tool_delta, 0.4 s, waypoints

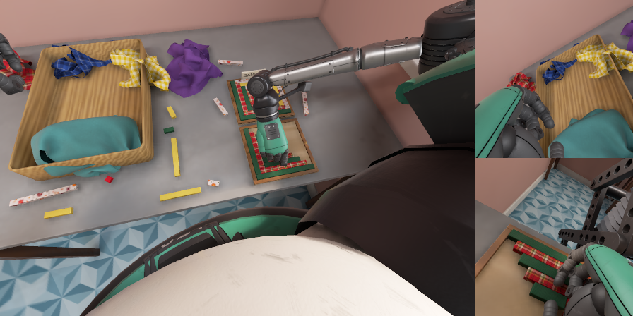R 142 536 274, 20 98 6, 19 2 -98, 10, tips 18 29 106, 18 64 108, 7 44 69, -10 41 61, -21 39 55. L -338 246 252, 0 100 0, 47 0 -88, 9, tips 18 -30 107, 18 -64 108, 6 -43 74, -10 -40 66, -22 -39 59. Base. Head -27 61. Camera 548, 3 90 43, 100 -3 0

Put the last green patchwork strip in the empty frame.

R488490469496498522501t500500500i500500500m500500504r500500504l500500504 L500500500500500500501t500501500i500500500m500500500r500500500l500500500
